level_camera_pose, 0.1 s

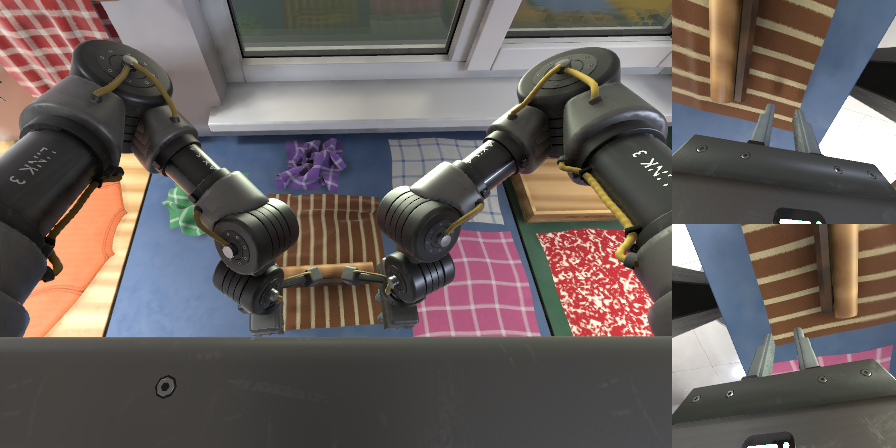R 91 643 160, -12 99 0, -6 -1 100, 28. L -113 648 150, 3 100 1, 10 0 -99, 26. Base. Head 0 62. Camera 1474, 0 88 47, 100 0 0
R523661290488599500494499600028 L472662288503600501510500401026 B500500500 E500500

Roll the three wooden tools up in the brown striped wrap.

R519664289497600501494499600024 L473665286501600500510500401026 E499500
